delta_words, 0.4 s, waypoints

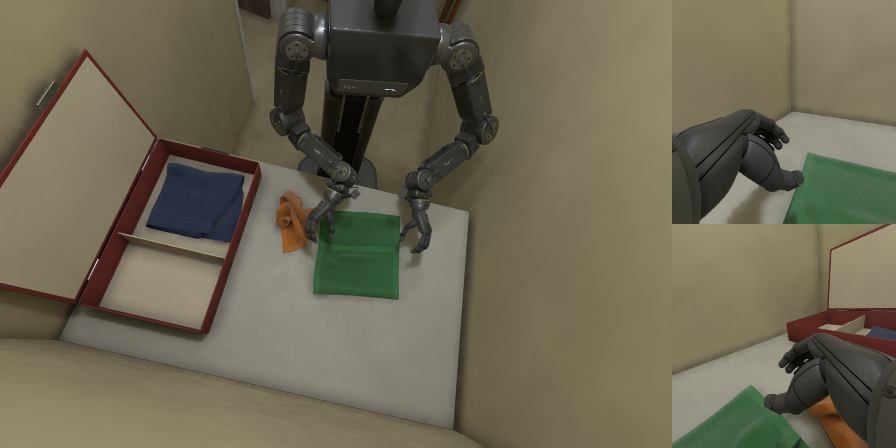R 59 976 322, 15 59 -79, -92 -21 -33, 40, tips 13 13 105, 17 65 106, 3 66 106, -10 66 102, -23 68 92. L 327 980 308, -41 69 -59, -59 29 75, 40, tips 13 -13 104, 18 -66 105, 3 -65 105, -10 -66 102, -23 -68 92. Base. Camera 1097, 9 93 35, 99 -10 0

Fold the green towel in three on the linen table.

R right 0 tipaway 0 open 1t500500500i500499499m500500499r500500500l500500500 L left 7 down 21 near 45 tipaway 13 cw 7 tipright 22 close 1t500500500i500500500m500500500r500501500l500500500 B500500500
